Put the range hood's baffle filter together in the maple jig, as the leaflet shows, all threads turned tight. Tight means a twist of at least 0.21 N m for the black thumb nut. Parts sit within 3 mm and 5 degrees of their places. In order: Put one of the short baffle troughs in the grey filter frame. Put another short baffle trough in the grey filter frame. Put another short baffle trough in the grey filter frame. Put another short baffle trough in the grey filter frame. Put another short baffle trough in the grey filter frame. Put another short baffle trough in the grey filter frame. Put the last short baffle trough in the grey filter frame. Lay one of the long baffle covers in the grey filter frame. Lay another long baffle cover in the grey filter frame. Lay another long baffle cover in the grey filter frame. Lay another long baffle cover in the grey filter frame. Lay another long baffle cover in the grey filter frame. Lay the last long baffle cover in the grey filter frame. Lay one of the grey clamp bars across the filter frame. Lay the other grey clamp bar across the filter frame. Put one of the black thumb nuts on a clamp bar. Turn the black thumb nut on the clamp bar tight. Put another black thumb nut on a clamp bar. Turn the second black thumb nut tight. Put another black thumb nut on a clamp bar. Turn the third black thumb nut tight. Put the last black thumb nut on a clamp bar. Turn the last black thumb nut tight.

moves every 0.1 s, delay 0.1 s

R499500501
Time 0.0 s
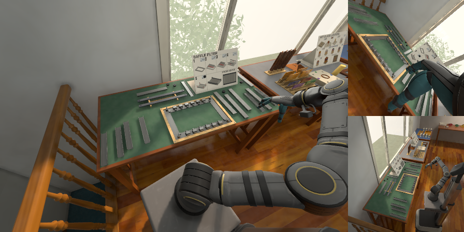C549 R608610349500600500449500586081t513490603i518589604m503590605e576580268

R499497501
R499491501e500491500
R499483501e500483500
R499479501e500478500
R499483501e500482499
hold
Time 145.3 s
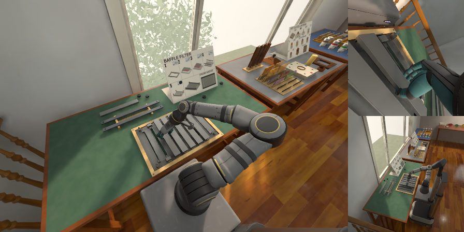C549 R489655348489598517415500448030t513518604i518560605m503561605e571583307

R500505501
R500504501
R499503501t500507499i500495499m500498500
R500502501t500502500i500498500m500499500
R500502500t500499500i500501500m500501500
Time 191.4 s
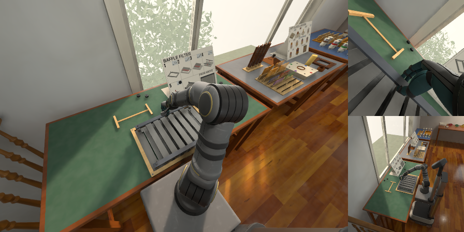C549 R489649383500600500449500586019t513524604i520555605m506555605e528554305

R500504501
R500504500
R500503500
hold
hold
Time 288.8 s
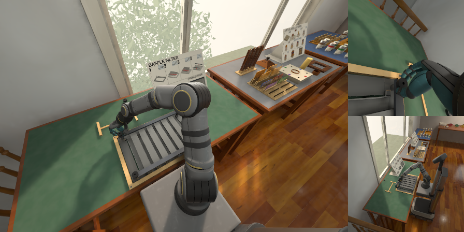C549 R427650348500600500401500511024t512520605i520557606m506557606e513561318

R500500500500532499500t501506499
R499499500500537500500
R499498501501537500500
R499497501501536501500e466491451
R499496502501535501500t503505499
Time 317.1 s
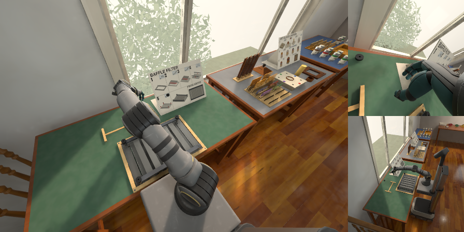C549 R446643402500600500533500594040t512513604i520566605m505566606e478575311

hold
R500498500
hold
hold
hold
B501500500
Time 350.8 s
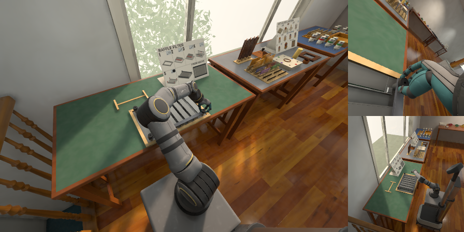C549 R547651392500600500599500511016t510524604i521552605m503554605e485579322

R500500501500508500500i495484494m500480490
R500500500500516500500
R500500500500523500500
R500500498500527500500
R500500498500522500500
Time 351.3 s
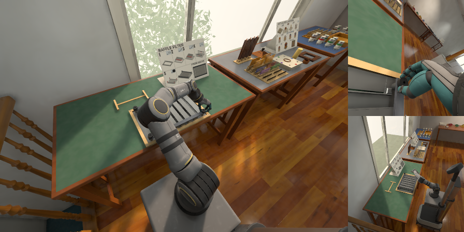C549 R547651392500600500600500498017t510524604i522553605m505555605e485582324

hold
hold
Rt515533484i496484493m499479489
hold
hold
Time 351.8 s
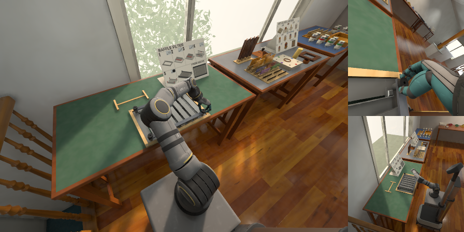C549 R547651392501600500598499480017t508525604i522552605m506556606e485585326

R499500501500503500500t513533483i495481492m495479489
R500500500500511500500
R500500498500519500500
R501499498500519500500i495480491m502486493
Ri494477490m503493496
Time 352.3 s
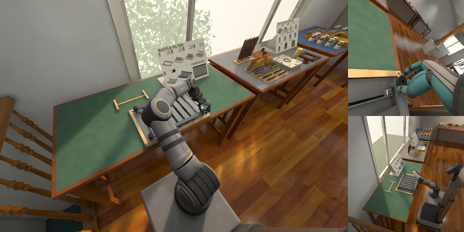C549 R547651391500600500596500471013t512525604i523555606m501547602e486587328

R502499500
hold
hold
hold
R502500504500499500500t506517494i496488496m501496498
R502500505500495500500t500501500i500499500m500499500
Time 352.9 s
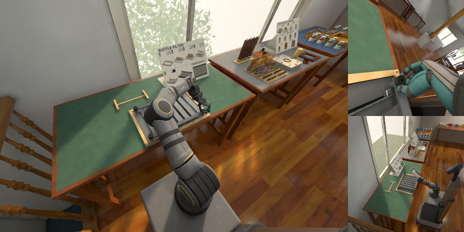C549 R547651390500600500592499461013t513525604i524555606m503547602e488588330

R502500506500487500500t500499500i500501500m500501500e495497496
R502500505500478501500t500499500i500502500m500502500e491491489
R501500504501470501500t501499500i500502500m500502500
R501499504501465500500t501498500i500503500m500503500
R501499504501463500500t501492500i498507500m500512502
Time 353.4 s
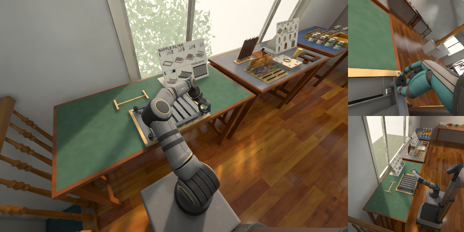C549 R547651391500600499598500479018t512522604i524558606m503549602e486586327

R501499504500461499500i497506499m500517502
R501499504500461500500m503519502
R499500501500462500500t500505501i497494500m503501502
R499500500500469500500i498495500m502497501
R499500500500477500500t500506500i499495500
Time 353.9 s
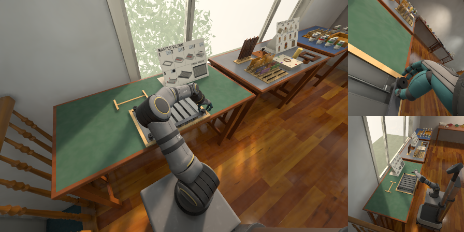C549 R548651392500600499596500529035t513516604i521563605m505566605e486575319

Rt500506500i500495500m500494500
Rt500505500m500494500
R500500500500498500500t499500500i500495500m500494500
Rt500502499i500498499m500499499
Rt500508498i499496499m500497499
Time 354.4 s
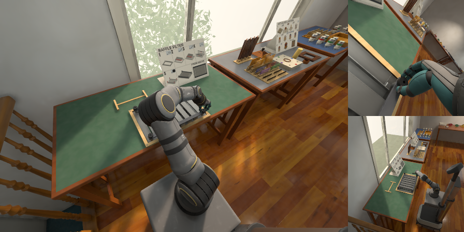C549 R547651392500600499588500548022t513522605i520557606m505557606e489570317

Rt501514496i499495498m500495497
Rt501519494i499491498m500492497
Rt502528488i498485495m499486494
R501499500500502500500t503534484i497482494m499483493
R501499500500511500500
R501499501500522500500t503533484
R502499501500532500500
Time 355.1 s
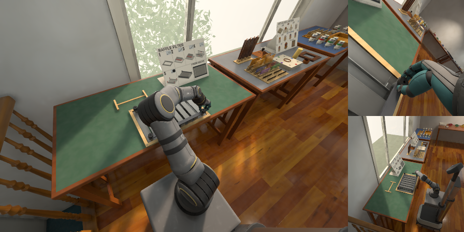C549 R547651392500600500590500543018t513525604i519555605m505556605e489570317

R502499501500535499500
R502499500500527499500
hold
Rt511534483i498486494m499482491
hold
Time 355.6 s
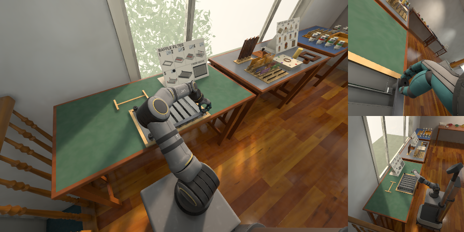C549 R547651393500600500600500510017t507525604i519553605m506557605e484580322

hold
hold
R502499498500513500500t513534483m498482492
R502499497500523500500
R502499497500523500500
hold
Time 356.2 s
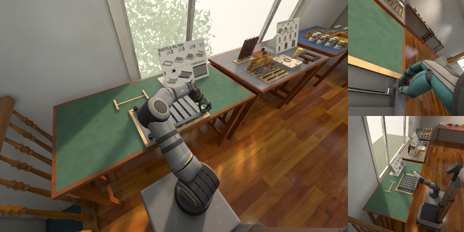C549 R547651392500600500600500497017t507525604i519552604m506558605e485584325

Rt515534483i498488496m499480491
hold
hold
Rt516534482
R501499497500503500500
R502499496500511500500t517534482i498487495m496480490
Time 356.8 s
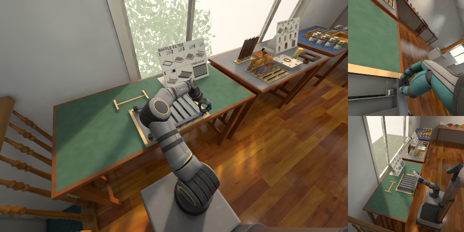C549 R547651392500600500599500489017t507525604i520552605m508558605e485585325

R502499495500520500500
R502499495500519500500
Rt516534481m501482492
R502499496i495486494m502484493
hold
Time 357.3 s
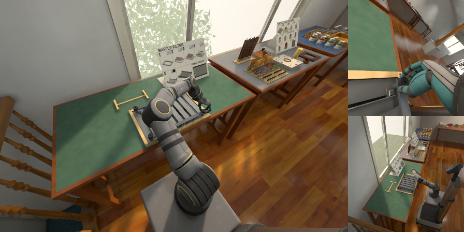C549 R547651392500600500596500473016t509526604i523552605m502556604e486587328

R502499496499503500500
hold
Rt516533481i495484493m501483492
hold
Rt512526489i496487495m501487495
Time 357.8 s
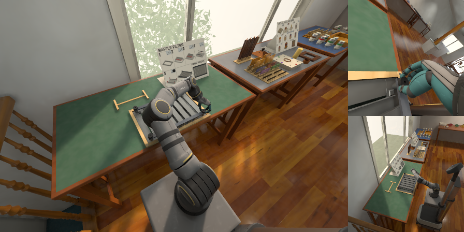C549 R547651392500600500596500472016t510526604i522553605m503557605e486588328

Rt505509498i498496499m501495499
Rt499500500i500501500m500501500
R502499497t500499500i500502500
Ri500502500m500502500
Rt501500499i499502500m500503500
Rt501495499i499505500m500506500
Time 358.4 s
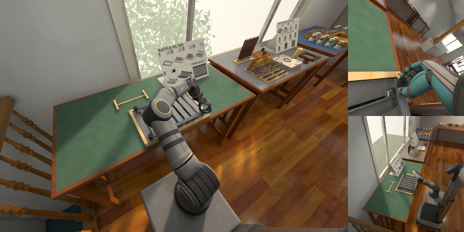C549 R548651391500600499595500470022t510522604i523556605m503558605e487588329

Rt502490499i498510500m501509500
Rt503490500i498507500m502506500
Rt502495500i498504500m502502500
Rt501500501m502499500
R500497500
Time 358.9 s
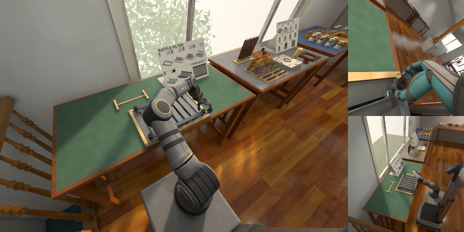C549 R548651391500600499595500470040t512513604i521564605m505566605e487588329

R500494500
R500488500
R500481500t500497500i500503500m500503500
R500472500t500491500i500509500m500508500
R502463500t500486500i500514500m500513500
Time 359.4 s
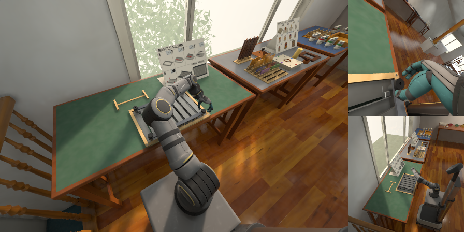C549 R548646391500600499595500470045t512511605i520568605m506568605e487585328

R507456498t500483500i500516500m500516500
R513454495t501483498i499513500m500517500
R520463491i499508500
R526476489i500506499
R525488489i500503499
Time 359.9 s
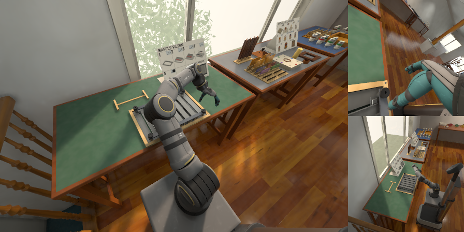C549 R553631389500600500595500470081t513490603i520587605m506589605e490579326

R521495492
R513498495
hold
R503500499
hold
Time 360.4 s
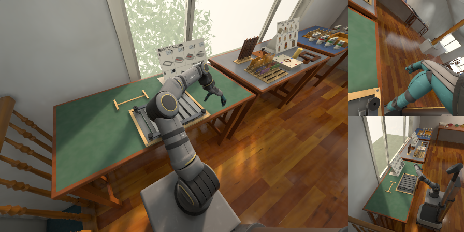C549 R558629387500600499595500470081t513489603i520588605m506589605e492577325

hold
hold
hold
hold
hold
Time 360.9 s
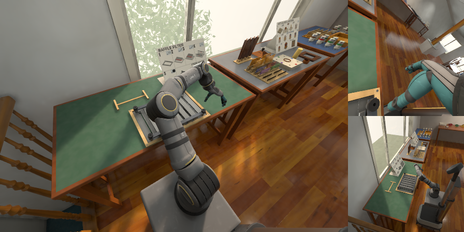C549 R558629387500600499595500470081t513489603i520588605m506589605e492577326

hold
hold
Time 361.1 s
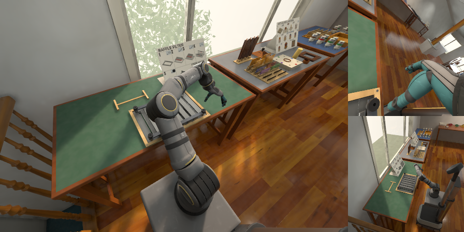C549 R558629387500600499595500470081t513489603i520588605m506589605e492577326

hold
hold
hold
hold
hold
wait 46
done
